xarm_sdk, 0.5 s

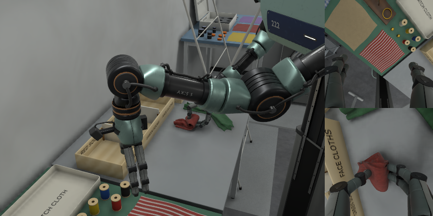R 190 -447 33, 35 -35 -87, -62 61 -50, 33, tips 0 -24 144, 12 25 146, -12 26 146. L 613 96 313, 0 0 -100, 0 -100 0, 126, tips 0 75 145, 12 -74 147, -12 -74 147. Base. Camera 733 662 800, -29 -82 -50, -94 34 -1
right.set_servo_cartesian([189.8, -446.5, 33.5, -150.1, -0.3, -134.6])
right.set_gripper_position(219)
right.move_thumb(0.0, -24.2, 144.0)
right.move_index(11.5, 25.1, 145.9)
right.move_middle(-11.5, 25.8, 145.7)
left.set_servo_cartesian([612.8, 96.3, 312.6, -179.9, 0.1, 0.0])
left.set_gripper_position(850)
left.move_thumb(0.0, 75.1, 145.4)
left.move_index(11.5, -74.1, 146.5)
left.move_middle(-11.5, -74.1, 146.5)
base.move(0.0, 0.0, 0.0)

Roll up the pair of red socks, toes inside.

right.set_servo_cartesian([193.9, -450.9, 35.7, -148.1, -0.3, -134.5])
right.set_gripper_position(37)
right.move_thumb(0.0, -15.4, 142.6)
right.move_index(11.5, 17.0, 144.9)
right.move_middle(-11.5, 17.2, 144.2)
left.set_servo_cartesian([612.9, 96.2, 312.5, -179.9, 0.1, 0.0])
base.move(0.2, 0.1, 0.0)
